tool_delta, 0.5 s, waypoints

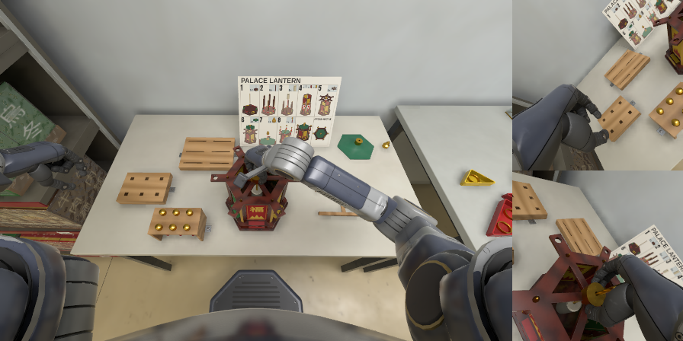R 2 525 320, 0 100 0, -49 0 87, 33, tips 14 22 124, 23 70 125, 7 70 125, -10 42 56, -22 41 51. L -428 416 243, 0 100 0, -26 0 -96, 11, tips 15 -28 125, 15 -66 126, 6 -43 74, -10 -40 66, -21 -39 60. Base. Head 0 57. Camera 749, 0 84 54, 100 0 0

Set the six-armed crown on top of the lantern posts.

R500500500500500500516t500490500i500510500m500511500r500499502l500499501 L500500500500500500499t500500500i500500500m500500499r500500500l500500500 B500500500 E501499
